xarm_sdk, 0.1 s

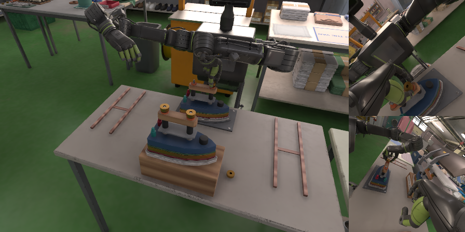R 438 -302 253, -3 20 -98, 33 93 18, 20, tips 16 22 106, 17 71 107, 6 44 74, -10 41 66, -22 39 59. L 358 20 183, -1 1 -100, 99 -13 -1, 19, tips 16 -28 124, 24 -62 125, 5 -63 125, -10 -43 56, -22 -42 51. Base. Camera 1165 142 667, -72 -26 -64, -34 94 0
right.set_servo_cartesian([437.7, -301.6, 252.6, 169.8, -5.4, 161.7])
right.set_gripper_position(179)
right.move_thumb(16.4, 22.3, 106.4)
right.move_index(16.7, 71.3, 107.3)
right.move_middle(6.3, 43.7, 74.0)
right.move_ring(-9.5, 40.6, 66.0)
right.move_little(-21.5, 39.2, 59.3)
left.set_servo_cartesian([358.2, 19.9, 182.8, -179.4, -0.4, 82.3])
left.set_gripper_position(168)
left.move_thumb(15.8, -28.4, 123.8)
left.move_index(23.6, -62.1, 125.5)
left.move_middle(5.4, -62.6, 125.4)
left.move_ring(-10.0, -43.4, 55.6)
left.move_little(-21.9, -41.9, 51.1)
base.move(0.0, 0.0, 0.0)

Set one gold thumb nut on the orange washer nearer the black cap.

right.set_servo_cartesian([438.1, -302.1, 252.3, 169.8, -5.4, 161.6])
right.set_gripper_position(182)
right.move_index(16.4, 71.4, 107.2)
right.move_middle(6.3, 43.7, 73.5)
right.move_ring(-9.5, 40.6, 66.1)
right.move_little(-21.4, 39.3, 59.3)
left.set_servo_cartesian([358.5, 19.0, 182.9, -179.9, -0.9, 93.3])
left.set_gripper_position(164)
left.move_thumb(15.8, -26.4, 123.8)
left.move_index(23.6, -63.1, 125.5)
left.move_middle(5.4, -63.6, 125.4)
left.move_ring(-10.1, -43.6, 55.4)
left.move_little(-21.3, -41.1, 51.4)
